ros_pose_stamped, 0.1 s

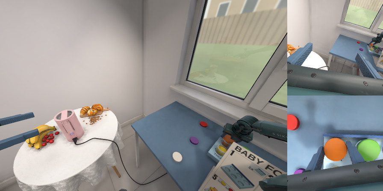R 391 -619 846, 24 -27 -93, -77 -64 -1, 55. L 417 322 1135, 62 -76 -19, -78 -63 -1, 110. Base. Camera 118 -17 1388, 84 -16 -51, -18 -98 0
right_pose: {position: {x: 0.3912, y: -0.6186, z: 0.8457}, orientation: {x: 0.890, y: -0.417, z: 0.167, w: 0.074}}
right_gripper: {position: 0.0549}
left_pose: {position: {x: 0.4174, y: 0.3223, z: 1.1347}, orientation: {x: 0.694, y: -0.334, z: 0.577, w: 0.271}}
left_gripper: {position: 0.1100}
base: {forward: 0.0000, left: 0.0000, turn_left: 0.000}

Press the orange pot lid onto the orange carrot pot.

right_pose: {position: {x: 0.3910, y: -0.6196, z: 0.8357}, orientation: {x: 0.890, y: -0.417, z: 0.168, w: 0.075}}
right_gripper: {position: 0.0449}
left_pose: {position: {x: 0.4173, y: 0.3223, z: 1.1347}, orientation: {x: 0.694, y: -0.334, z: 0.577, w: 0.271}}
base: {forward: 0.0001, left: 0.0000, turn_left: 0.000}
